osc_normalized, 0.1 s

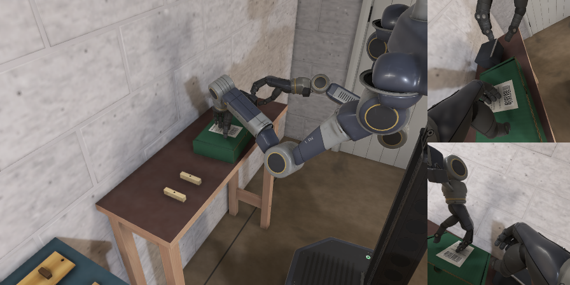R 486 -142 156, 65 26 -71, 74 -2 67, 26, tips 15 26 124, 21 67 125, 3 67 125, -13 68 121, -27 69 110. L 558 0 78, 1 14 -99, -31 94 13, 56, tips 15 -11 125, 21 -82 126, 4 -82 125, -12 -83 122, -28 -85 109. Base. Camera 147 944 767, 36 -73 -58, -91 -42 -4

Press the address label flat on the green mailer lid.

[0.002, 0.000, -0.001, 0.000, 0.000, 0.000, 0.45, 0.000, 0.000, 0.000, 0.000, 0.000, 0.000, 0.000, 0.000, 0.000, 0.000, 0.000, 0.000, 0.000, 0.000, 0.000, -0.017, 0.001, 0.036, 0.000, 0.000, 0.000, -0.17, 0.000, 0.000, 0.000, 0.000, 0.000, 0.000, 0.000, 0.000, 0.000, 0.000, 0.000, 0.000, 0.000, 0.000, 0.000, 0.000, 0.000, 0.000]
